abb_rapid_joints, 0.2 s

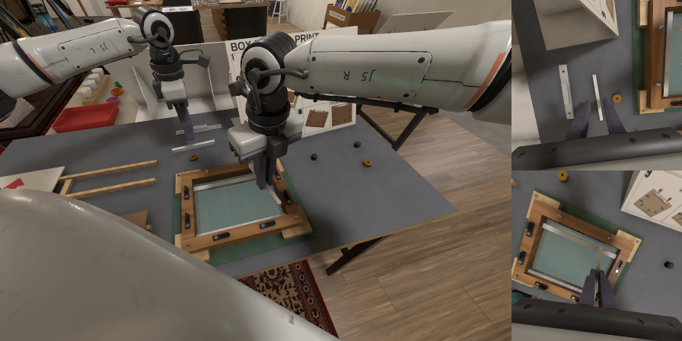R joints 107 -11 -101 77 -70 80 29, 386 132 65, 0 0 -100, 83 -56 0, 8. L joints 94 68 -88 93 -88 95 -20, 461 413 60, 0 0 -100, -72 -70 0, 30. Torso joints 308. Base. Camera 139 34 422, 58 28 -77, 44 -90 0
T_ROB_R: MoveAbsJ [107.2,-11.2,-101.1,76.8,-70.2,80.3,28.9], vmax, fine, tool0;
T_ROB_R: g_MoveTo 8.0;
T_ROB_L: MoveAbsJ [93.5,68.4,-87.9,93.5,-88.2,95.4,-20.5], vmax, fine, tool0;
T_ROB_L: g_MoveTo 30.0;
Set_torso [307.5];
Set_base [0.0,0.0,0.0];

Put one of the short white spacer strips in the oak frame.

T_ROB_R: MoveAbsJ [106.6,-11.0,-101.8,77.4,-70.8,79.5,29.3], vmax, fine, tool0;
T_ROB_R: g_MoveTo 7.0;
